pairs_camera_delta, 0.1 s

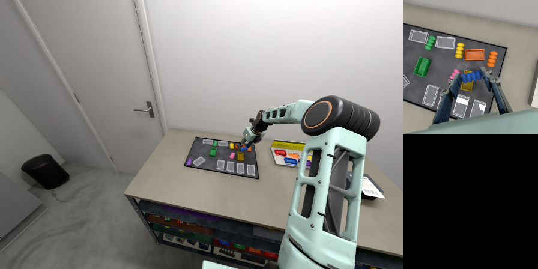R 272 77 867, -11 55 83, 95 -19 24, 56. Base. Camera 666, 0 -80 -60

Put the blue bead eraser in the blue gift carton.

position x=+69 y=+10 z=-13 rotation rx=-0.3 ry=+5.8 rz=+4.0 grip=-3 | base forward=+0 left=+0 turn_left=+0.0
